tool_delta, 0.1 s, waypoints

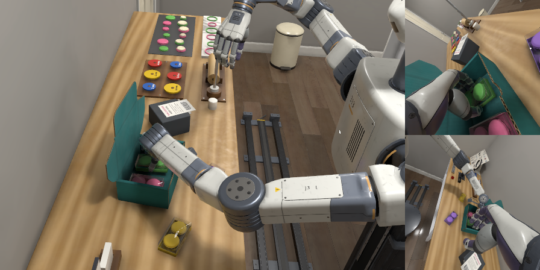R 130 549 1052, 0 100 0, -44 0 -90, 40, tips 15 19 124, 21 75 126, 4 74 125, -13 75 122, -27 77 110. L -96 849 928, -23 97 11, -11 9 -99, 47, tips 15 -15 124, 21 -77 125, 4 -77 125, -13 -75 122, -28 -74 109. Camera 893, 4 62 78, 100 -7 0

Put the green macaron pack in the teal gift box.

R500500500500500499501t500499500i500499499m500500500r500499500l500500500 L504501514500500500486t500488498i500507499m500503499r500502500l500500500
